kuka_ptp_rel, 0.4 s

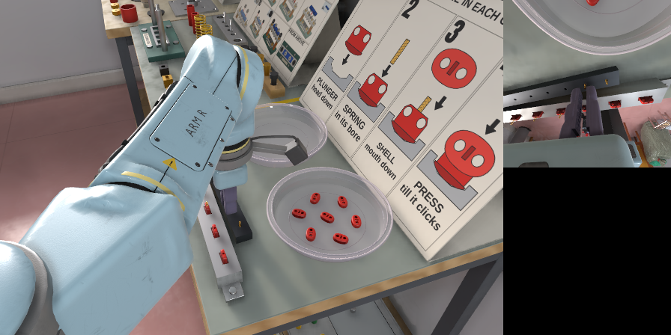R joints 41 85 87 102 127 -104 93, 583 28 34, 0 0 -100, 1 -100 0, 8. Torso joints 498. Base. Camera 499 -358 445, 22 72 -66, 95 -31 -2

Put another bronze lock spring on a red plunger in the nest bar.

PTP_REL {A1 -0.02, A2 0.36, A3 -0.33, A4 -0.01, A5 -0.58, A6 0.34, A7 -0.15}
GRIP(9.0)
